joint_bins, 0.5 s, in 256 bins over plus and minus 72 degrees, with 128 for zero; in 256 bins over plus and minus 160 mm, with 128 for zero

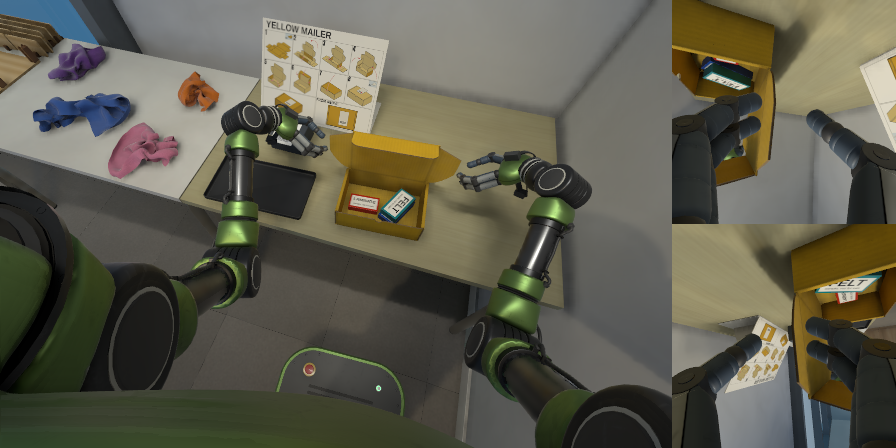R joints 14 18 94 34 -62 -156, 681 -204 166, 28 71 -65, -93 36 0, 39, tips 0 -29 145, 12 27 147, -12 27 146. L joints 15 22 88 40 -64 -163, 691 206 164, 21 -74 -64, 96 27 0, 40, tips 0 29 146, 12 -27 146, -12 -28 146. Torso joints 558. Base. Camera 99 15 806, 47 12 -87, 24 -97 0

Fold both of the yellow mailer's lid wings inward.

118 126 131 119 133 139 44 128 132 128 128 123 128 128 123 128 119 124 134 120 132 138 43 128 122 128 128 133 128 128 133 128 128 128 128 128
